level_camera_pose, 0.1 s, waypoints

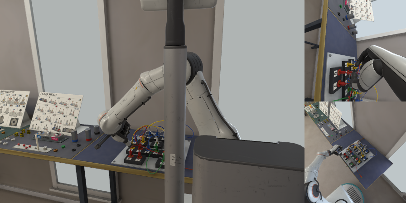R -140 513 1082, 50 77 40, -51 -11 85, 11, tips 24 44 155, 25 90 157, 9 62 105, -14 57 94, -31 56 83. Base. Camera 1477, -1 26 97, 100 2 0
R465628521550577540449489585011t500500500i500500500m500500500r500500500l500500500 B500500500

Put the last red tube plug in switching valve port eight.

R464626520544576547442484580012t500500499i500499500l501499501 B500499500
